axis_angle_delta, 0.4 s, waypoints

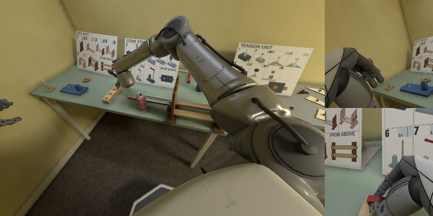R 849 -97 49, 50 50 -71, 71 -70 0, 0, tips 17 40 134, 18 63 136, 7 47 72, -11 45 63. L 632 307 204, 63 -28 -73, -78 -24 -58, 45, tips 14 -20 134, 25 -81 135, 7 -81 135, -11 -82 132. Base. Head -30 47. Camera 125 -39 515, 59 -34 -73, -50 -87 0

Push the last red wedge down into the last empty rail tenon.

right position: 0.0 0.1 1.8; rotation: 0.25 0.30 0.92 0.1; gripper: 0.0; thumb: 0.3 2.9 -1.3; index: 0.5 -3.2 -1.6; middle: 0.0 0.1 -0.4; ring: 0.0 0.1 -0.2
left position: 0.0 0.0 0.0; rotation: 0.97 -0.23 0.01 0.1; gripper: 4.5; thumb: 0.0 0.0 0.0; index: 0.0 0.0 0.0; middle: 0.0 -0.1 0.0
base: 0.0 0.0 0.0
